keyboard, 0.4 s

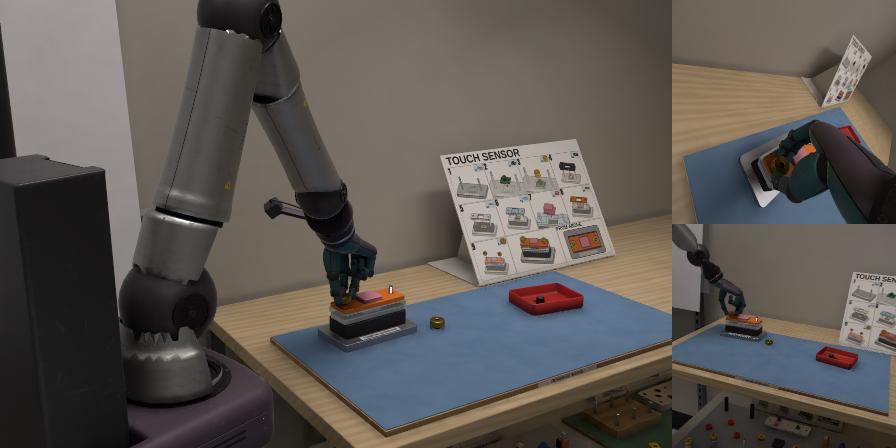R 6 473 1265, -1 100 0, 41 0 91, 20, tips 15 29 124, 23 64 125, 6 65 125, -10 42 56, -22 42 51. Base. Camera 571, 0 26 96, 100 1 0

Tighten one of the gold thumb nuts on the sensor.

> w1 k1 e12 x15
